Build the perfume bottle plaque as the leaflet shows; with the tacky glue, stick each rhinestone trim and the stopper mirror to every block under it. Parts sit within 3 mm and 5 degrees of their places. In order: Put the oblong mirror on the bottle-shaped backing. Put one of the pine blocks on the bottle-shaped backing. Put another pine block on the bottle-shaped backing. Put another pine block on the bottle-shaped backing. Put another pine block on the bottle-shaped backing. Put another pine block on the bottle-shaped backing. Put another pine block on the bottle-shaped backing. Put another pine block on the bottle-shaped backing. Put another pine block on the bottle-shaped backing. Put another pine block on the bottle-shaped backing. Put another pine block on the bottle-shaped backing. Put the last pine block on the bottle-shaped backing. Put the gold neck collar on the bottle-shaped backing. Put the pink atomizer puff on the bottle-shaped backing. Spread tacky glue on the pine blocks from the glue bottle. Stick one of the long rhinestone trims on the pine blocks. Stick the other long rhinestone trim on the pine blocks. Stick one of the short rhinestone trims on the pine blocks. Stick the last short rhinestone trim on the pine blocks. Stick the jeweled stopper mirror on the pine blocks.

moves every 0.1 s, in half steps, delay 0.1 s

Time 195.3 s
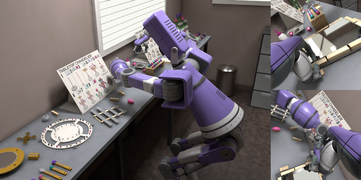C526 R508643678500600500406500467010t518529606i518565608m507544574r490541566e593629707 L485698691510599503459507409002t518466607i519443608m507456565r490458557e492650600

L501500502489502501500
L501500502492502502500
hold
hold
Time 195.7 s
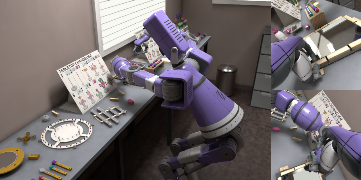C526 R508643678500600500406500467010t518529606i518565608m507544574r490541566e593629707 L485698691510599498458502409002t518466607i519443608m507456565r490458557e499648605

hold
hold
Lt500497499i500503499
Lt500499500i500501500
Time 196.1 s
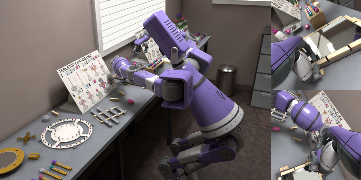C526 R507643678500600500406500467010t518529606i518565608m507544574r490541566e593629707 L485698691510599498458502409002t518466607i519443608m507456565r490458557e499648605

Lt500501500i500499500
Lt500502500i500498500
Lt500503500i500497500
Lt500506500i499492500m500500504r500501503
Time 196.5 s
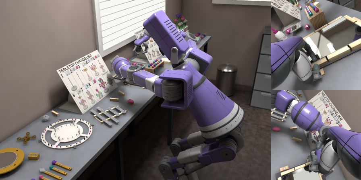C526 R507643678500600500406500467010t518529606i518565608m507544574r490541566e593629707 L485698691510600498458502409005t518469607i519441608m507456565r490458557e499648605

Lt500503500m500500506r500501505
Lm499500506r500502506
L500498500m499500505r500501505
L497486499r500500504
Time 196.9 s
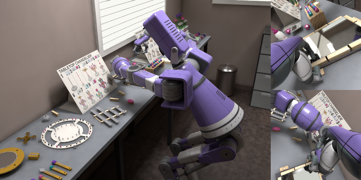C526 R507643678500600500406500467010t518529606i518565608m507544574r490541566e593629707 L485698691510599498458502409011t518471607i518435608m506456572r490460563e499648605

L495472498501500502500m500500502
L481464494507504510500
L472466489513508518500m500500501
L477478489511508514500
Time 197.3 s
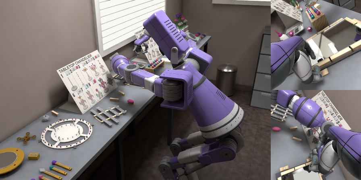C526 R508643678500600500406500467010t518529606i518565608m507544574r490541566e593629707 L481691690502600503456504410011t518471607i518434608m506456573r490459566e492645600

hold
hold
hold
L496474482500492500500e469478468
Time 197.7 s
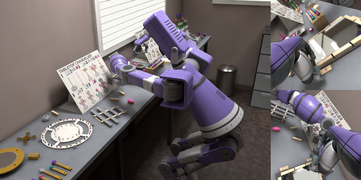C526 R508643678500600500406500467010t518529606i518565608m507544574r490541566e593629707 L480691690500600505454504411011t518471607i518434608m506456574r490459566e490645598

L492448461500486500500e445460438
L486440435500482500500e435456412
R496504497 L484448417499480498500e438458395
R483524488499494498500 L481464402499480498500e444464385
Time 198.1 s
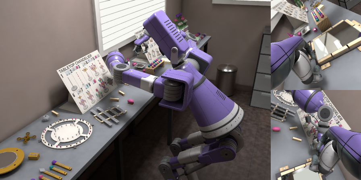C526 R507643678500600500406500467010t518529606i518565608m507544574r490541566e592629707 L478679677499600505466504406011t518471607i518434608m506456574r490459566e477635580

R467546478499490498500 L480480394499480498500e455470380
R454566469500486500500 L479486392499480498500e466474381
R447576464501484502500 L478486391499480498500e477478384
R444580463500484500500 L479486392499480498500e488478388
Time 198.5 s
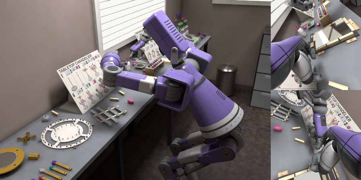C526 R497658671500600500410500457010t518529606i518565608m507544574r490541566e585631707 L473675651499600505483505402011t518471607i518434608m506456574r490459566e469629554

R445582465500484500500 L478488395499480498500e497480393
R444580463501484502500 L478486395499480498500
R443580461501484502500 L477486393497480499500
R443578461500484500500 L477486393497480499500
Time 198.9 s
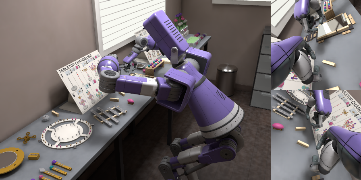C526 R486673664501600500415501447010t518529606i518565608m507544574r490541566e572635706 L469672631499600505496505400011t518471607i518434608m506456574r490459566e470627530

R444576463498486501500 L478486395498480501500e526500398
R448566465499486503500 L480486394500480500500e534500401
R457548470501488502500 L478488395499480498500e540508403
R474526484 L478488395497480499500e545510409
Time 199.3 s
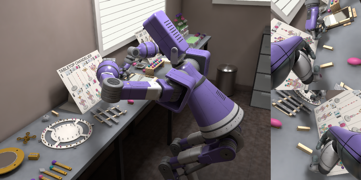C526 R475687656501600500421500438010t518529606i518565608m507544574r490541566e560641703 L464670608498600505511505401011t518471607i518434608m506456574r490459566e477628508

R490510494 L477486393497480499500
L481486396497480499500
L479486397498480501500
L480490409500484500500
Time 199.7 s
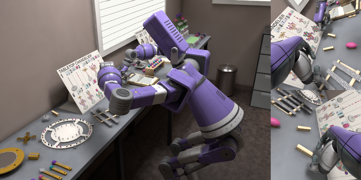C526 R473689655500600500422500438010t518529606i518565608m507544574r490541566e558642702 L460667585497600504526505404011t518471607i518434608m506456574r490459566e489632490

L483490424499486498500
L492494457497492499500
L497498486
hold
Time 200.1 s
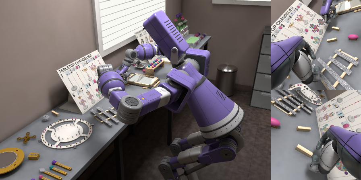C526 R473689655500600500421500438010t518529606i518565608m507544574r490541566e558642702 L458665574497600504533505406011t518471607i518434608m506456574r490459566e495635484

hold
R499518485
R499534467
R499540465e486508494
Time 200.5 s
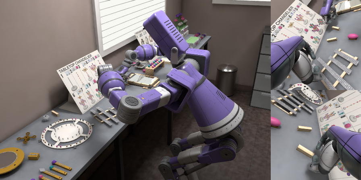C526 R473693651500600500421500438010t518529606i518565608m507544574r490541566e557643702 L458665574497600503533504406011t518471607i518434608m506456574r490459566e495635484

R500536473
R499532485
R499528494
R499514498
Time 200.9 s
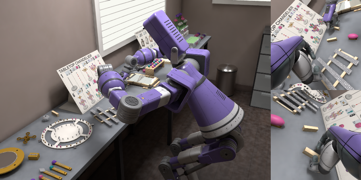C526 R473699648500600500421500438010t518529606i518565608m507544574r490541566e555645701 L458665575497600503533504406011t518471607i518434608m506456574r490459566e495635484

hold
hold
R500500500t499503500i500497500
Rt499505500i500495500
Ri501495500
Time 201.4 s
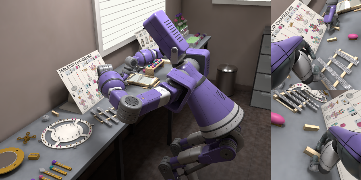C526 R473700648500600500421500438005t517532606i518561608m507544574r490541566e555646701 L458665575497600504533504406011t518471607i518434608m506456574r490459566e495635484

Rt500503500i501494500
Ri501494500
Rt500502500i500494500
Rt501498499i500499499
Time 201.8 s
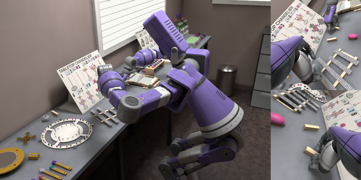C526 R473700648500600500421500438002t517533607i519557609m507544574r490541566e555646701 L458665575497600504533504406011t518471607i518434608m506456574r490459566e495635484

Rt501502498i501498497m500500499r500500499
Ri501497497m500500497r500500497
Rt500504498
Ri500496499m500500497r500500497
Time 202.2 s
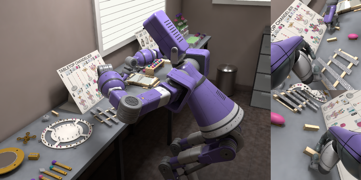C526 R473700648500600500421500438002t518534606i519557608m507544571r490541563e555646701 L458665575497600504533504406011t518471607i518434608m506456574r490459566e495635484

Rm500500497r500500497
Rm500500497
Rm500500497r500500497
R500492500
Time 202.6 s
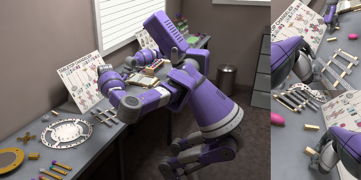C526 R473700648500600500421500438002t518534606i518557608m507544568r490541560e555646701 L458665575497600504533504406011t518471607i518434608m506456574r490459566e495635484

R501480502m500500497r500501498
R501464506500506500500
R501452515501514497500
R504440536501532493500i501495497m500501499r499501499
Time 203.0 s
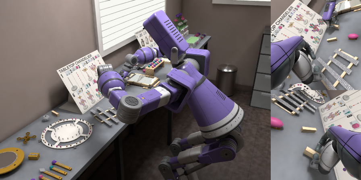C526 R473693650501600500419501442002t518534606i518557609m507544565r490542558e556643701 L458665575497600504533504406011t518471607i518434608m506456574r490459566e495635484

R506438557502546490500e524454508
R508456581504554489500
R511482595504554489500
R511498601504554489500
